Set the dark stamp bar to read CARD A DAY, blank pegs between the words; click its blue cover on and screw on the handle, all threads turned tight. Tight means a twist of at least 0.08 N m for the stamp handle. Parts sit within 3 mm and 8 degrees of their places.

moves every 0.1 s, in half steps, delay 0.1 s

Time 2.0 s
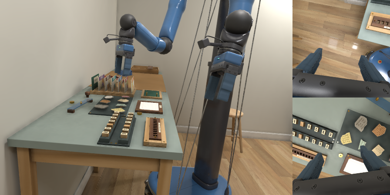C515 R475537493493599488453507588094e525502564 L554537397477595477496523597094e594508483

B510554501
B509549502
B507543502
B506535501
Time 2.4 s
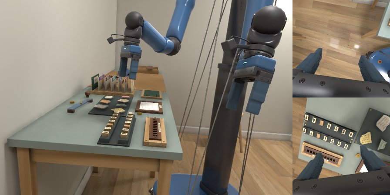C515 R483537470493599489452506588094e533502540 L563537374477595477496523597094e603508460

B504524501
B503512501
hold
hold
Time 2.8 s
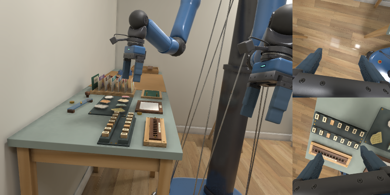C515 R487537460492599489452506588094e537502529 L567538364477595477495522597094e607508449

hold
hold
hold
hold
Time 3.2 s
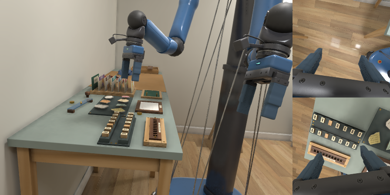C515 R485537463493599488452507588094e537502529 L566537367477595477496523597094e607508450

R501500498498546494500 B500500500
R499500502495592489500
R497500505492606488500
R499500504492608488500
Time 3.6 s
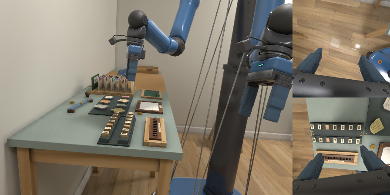C515 R486537462493599489494511599094e537502529 L566537365477595477495523597094e607508450

R500498500492608488500
R501498498492608488500
R501500498492608486500
R502500499493608485500
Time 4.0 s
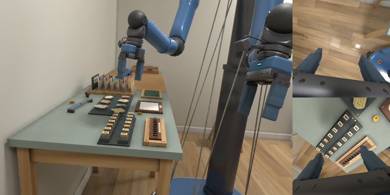C515 R486537462493599488569513571094e537502529 L566537366477595477496523597094e607508450

R501500502494608487500
R501500502492608488500
R500500500492608488500
R500498500492608486500
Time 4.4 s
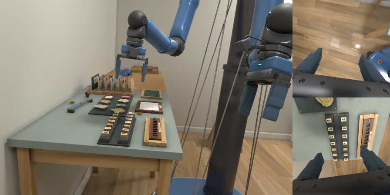C515 R486538462493599488600507496094e537502529 L566537366477595477496523597094e607508450

R500498500492608486500
R500500500494608487500
R500500500494608487500
R500500500492608486500
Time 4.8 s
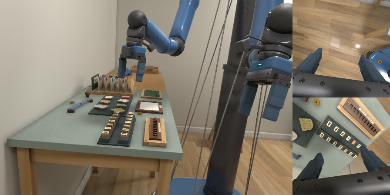C515 R486537462493599488565496424094e537502529 L566537366477595477496523597094e607508450

R500500500492608486500
R500498500492608488500
R500498500494608487500
R501500502494608487500
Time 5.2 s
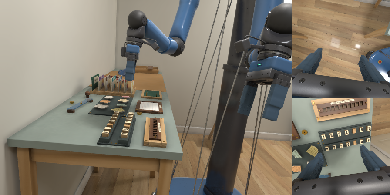C515 R486537462493599488489487402094e537502530 L566537366477595477496523597094e607508450

R500500500492608488500
R500500500492608488500
R500500500492608486500
R500500500492602488460
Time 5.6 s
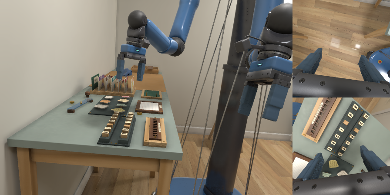C515 R486537462493599488419487443094e537502530 L566537366477595477496523597094e607508450

R498500499489564491460
R493500496484524494460
R488502495477508494460
R485504492473508494465
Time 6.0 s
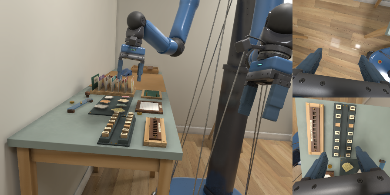C515 R485538461494598481403490480064e537503531 L566537366477595477496523597094e607508450

R483504491469508493500
R481504491467506493500
R481502491467506493500
R481502491469508493500
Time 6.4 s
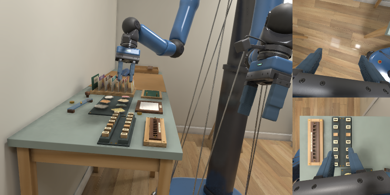C515 R480539460497591458401491488036e538505537 L566537366477595477496523597094e607508450

R481502491469508493500
R483502493467508493500
R483500493467508493500
R481500493469508493500
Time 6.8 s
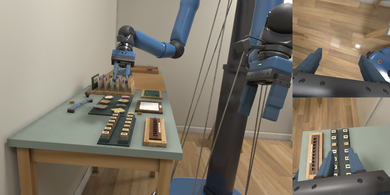C515 R476539458498578437400494496036e540506542 L566537366477595477496523597094e607508450

R479500494469508493500
R481500493471508494500
R486500496478506496500
R491500498484504496500
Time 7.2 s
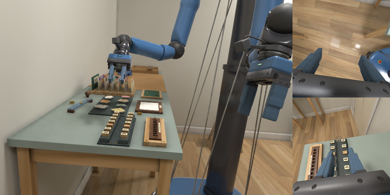C515 R472539456497562422400499502036e541507545 L566537366477595477496523597094e607508450

R496500499491504498500
hold
hold
hold
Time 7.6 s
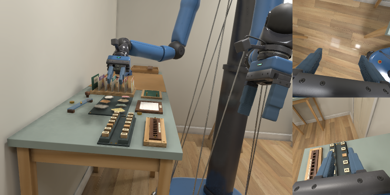C515 R471539456496558419400500505036e541507546 L566537366477595477496523597094e607508450

hold
R500506500e498508499 L500506500e500508500
R500520500e498520499 L500520500e500520500
R500534500e500534500 L501534502e500534500
R500544500e500540500 L500544500e501542502
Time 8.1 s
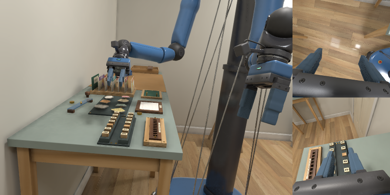C515 R471542456496558419400500504036e541509546 L566540366477595477495523597094e607510450

R500552500e500542500 L500550500e501542502
R500546500e500540500 L500546500e501540502
R500538500e500540500 L500540500e500540500
R500538500e500540500 L500540500e500540500
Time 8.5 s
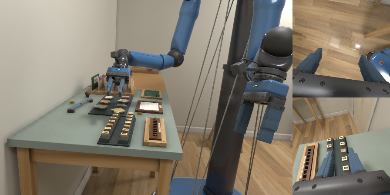C515 R471553456496558419400500504036e541518546 L566551366477595477496523597094e607519450

R500540500e500540500 L500540500e500540500
R500538500e500540500 L500536500e500540500
R500538500e500540500 L500536500e500540500
R500538500e500540500 L500538500e500540500
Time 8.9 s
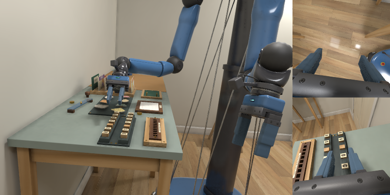C515 R471562456496558419400500504036e541527546 L566560366477595477496523597094e607528450

R501538502e500540500 L500538500e500540500
R501534502e500540500 L500534500e499540498
R500524500e500538500 L500522500e499536496
L500510500
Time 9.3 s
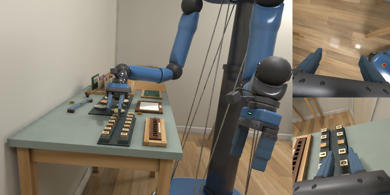C515 R471570456496558419400500505036e541536546 L566568366477595477496523597094e607537450

hold
hold
hold
hold
R501516502
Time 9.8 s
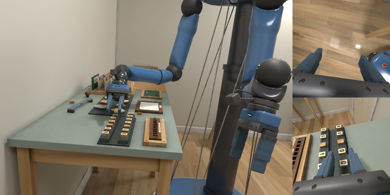C515 R471570456496558419400500504036e541538546 L566568366477595477496523597094e607539450

R499530504500498500500
R499534504
R499528504
R501516504
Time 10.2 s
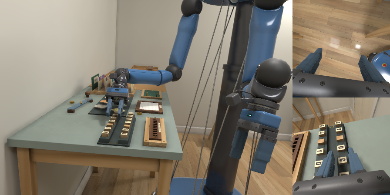C515 R471575457497558419400500504036e541538546 L566568366477595477496523597094e607539450

hold
R500500500
R500500500500500500464
hold
hold
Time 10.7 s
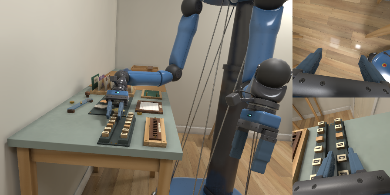C515 R471577457497558419400500504036e541538546 L566568366477595477496523597094e607539450

R500500500
hold
hold
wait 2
R502478499
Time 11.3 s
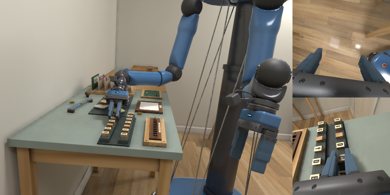C515 R471577457497558419400500504021e541538546 L566568366477595477496523597094e607539450

R507456496
R529450479
R555456462
R575474450
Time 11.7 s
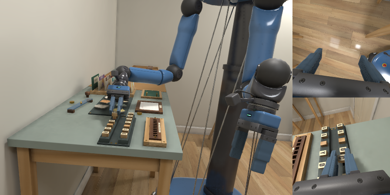C515 R474570455497558419400500504021e543538546 L566568366477595477496523597094e607539450

R583492443
R585498441
R585498443
R585498443
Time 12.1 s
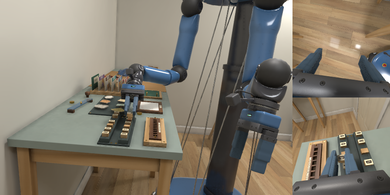C515 R491567443497558419400500504021e549539547 L566568366477595477495523597094e607539450

R583500443
R574506448
R560512457
R537520472
